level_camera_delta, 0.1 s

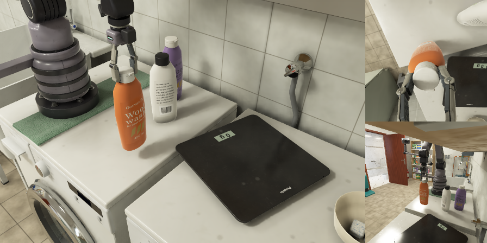R -134 351 653, -2 100 2, 67 0 74, 40. Camera 1469, 0 61 80, 100 1 0

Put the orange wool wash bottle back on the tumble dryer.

R454500521501501500461
